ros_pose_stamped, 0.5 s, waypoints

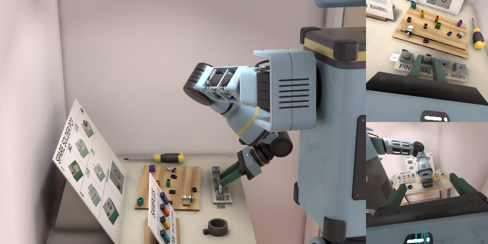R 278 -126 351, 20 97 -10, 98 -19 6, 110. L 333 291 43, 12 79 -60, 99 -15 1, 27. Base. Camera -1276 701 955, 90 -16 -40, -17 -99 1
right_pose: {position: {x: 0.2780, y: -0.1257, z: 0.3508}, orientation: {x: -0.560, y: -0.489, z: -0.532, w: 0.407}}
right_gripper: {position: 0.1100}
left_pose: {position: {x: 0.3329, y: 0.2914, z: 0.0433}, orientation: {x: -0.677, y: -0.585, z: -0.340, w: 0.290}}
left_gripper: {position: 0.0272}
base: {forward: 0.0000, left: 0.0000, turn_left: 0.000}

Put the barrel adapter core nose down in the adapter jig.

right_pose: {position: {x: 0.2778, y: -0.1258, z: 0.3511}, orientation: {x: -0.559, y: -0.489, z: -0.532, w: 0.406}}
left_pose: {position: {x: 0.3315, y: 0.2949, z: 0.0634}, orientation: {x: -0.684, y: -0.590, z: -0.327, w: 0.280}}
base: {forward: 0.0000, left: -0.0001, turn_left: 0.000}
